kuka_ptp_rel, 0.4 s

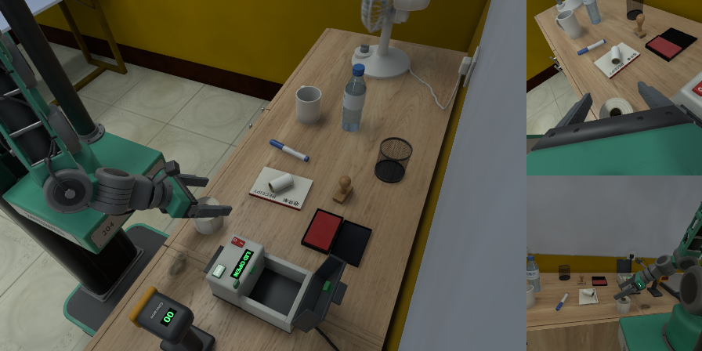R joints 25 -10 29 138 -49 14 -71, 374 129 98, 33 65 -68, 89 -46 -1, 100. Torso joints 501. Camera 774 -271 804, -34 55 -76, 89 46 -7

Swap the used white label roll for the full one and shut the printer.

PTP_REL {A1 17.27, A2 6.01, A3 4.47, A4 -2.50, A5 -6.44, A6 9.34, A7 -16.45}
